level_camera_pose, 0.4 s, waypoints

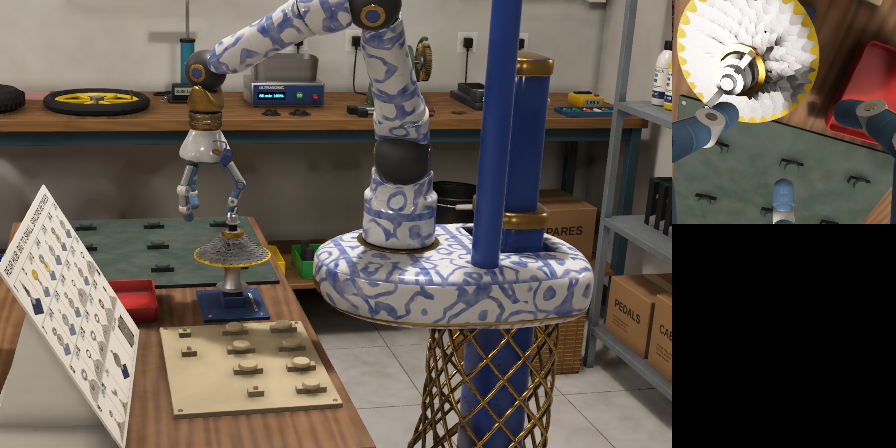R -220 515 1814, 0 100 -1, -100 0 -2, 78, tips 0 -45 147, 42 24 147, -41 24 147. Base. Camera 689, 1 28 96, 100 -4 0
R445629704500600499400500498078t500500500i500500500m500500500 B500500500

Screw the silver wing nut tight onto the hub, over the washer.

R455630698500600499400500498081t500496500i499500500m501500500
